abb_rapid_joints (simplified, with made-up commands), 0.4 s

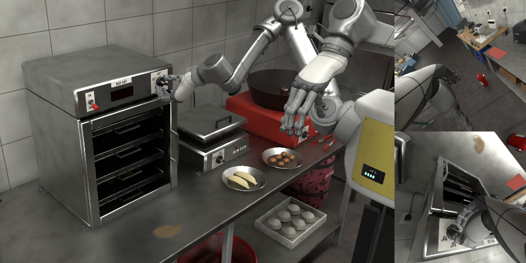R joints 44 142 -68 137 45 -62 -30, 323 -735 1268, 0 -100 0, 50 0 -87, 23, tips 15 30 134, 25 70 135, 6 69 135, -11 70 131. L joints 130 38 -68 107 99 -98 99, 478 -98 1404, 0 0 -100, -100 0 0, 104, tips 9 10 133, 25 -112 135, 7 -113 135, -11 -113 131. Torso joints 757. Camera 1238 331 1787, -64 -63 -45, -71 70 2
T_ROB_R: MoveAbsJ [44.1,141.9,-67.9,137.3,45.3,-62.2,-30.5], v10, fine, tool0;
T_ROB_R: g_MoveTo 23.2;
T_ROB_R: Set_thumb [15.3,30.4,133.6];
T_ROB_R: Set_index [25.0,70.1,135.2];
T_ROB_R: Set_middle [6.4,69.5,135.2];
T_ROB_R: Set_ring [-11.1,70.4,131.4];
T_ROB_L: MoveAbsJ [129.8,37.9,-67.8,107.4,99.0,-97.5,99.3], v10, fine, tool0;
T_ROB_L: g_MoveTo 103.7;
T_ROB_L: Set_thumb [8.8,9.9,133.1];
T_ROB_L: Set_index [24.9,-112.5,134.8];
T_ROB_L: Set_middle [6.5,-112.5,135.3];
T_ROB_L: Set_ring [-11.4,-113.3,131.3];
Set_torso [757.1];

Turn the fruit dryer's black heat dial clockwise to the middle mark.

T_ROB_R: MoveAbsJ [44.1,141.8,-68.5,135.9,45.0,-60.9,-31.1], v30, fine, tool0;
T_ROB_R: g_MoveTo 10.1;
T_ROB_R: Set_thumb [16.5,41.0,131.3];
T_ROB_R: Set_index [23.9,62.4,133.2];
T_ROB_R: Set_middle [6.4,64.5,134.0];
T_ROB_R: Set_ring [-11.0,66.1,131.4];
